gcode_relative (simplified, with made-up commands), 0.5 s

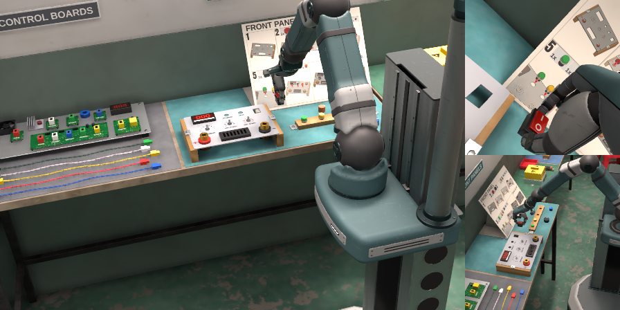R 76 -599 93, 1 0 -100, -1 -100 0, 17, tips 15 23 124, 15 66 125, 7 44 63. Base. Camera 593 1175 1117, -16 -81 -56, -97 23 -6

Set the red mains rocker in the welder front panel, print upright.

G91 G1 X0.0 Y0.0 Z0.0 A0.0 B0.0 C0.0 S2.0
M100 (base) 80.8 0.0 0.0
